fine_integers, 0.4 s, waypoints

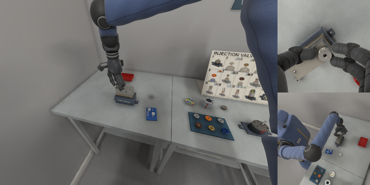R 621 156 116, 0 0 -100, 80 60 0, 26, tips 0 -25 159, 15 24 160, -15 24 160. Base. Head 3 40. Camera 141 3 479, 76 4 -65, 5 -100 0
62072,15590,11611,13992,28116,61,2634,0,-2516,15886,1517,2361,16033,-1517,2377,16031,0,0,0,528,7007

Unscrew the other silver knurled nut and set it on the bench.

62063,15581,11623,13163,28487,-44,1500,0,-1898,15885,1517,1708,16036,-1517,1729,16035,-4,2,2,552,7011
